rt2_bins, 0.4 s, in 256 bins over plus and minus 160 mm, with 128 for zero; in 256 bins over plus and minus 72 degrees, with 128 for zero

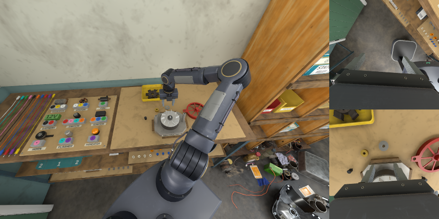R 401 -429 116, 0 1 -100, -60 -80 0, 54. L 326 440 326, 0 0 -100, 0 -100 0, 110. Base. Head -43 52. Camera 27 -51 738, 45 -42 -79, -68 -73 0

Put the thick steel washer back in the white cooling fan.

0 153 108 91 128 128 128 130 128 128 128 128 128 128 0 128 128 128 128 128
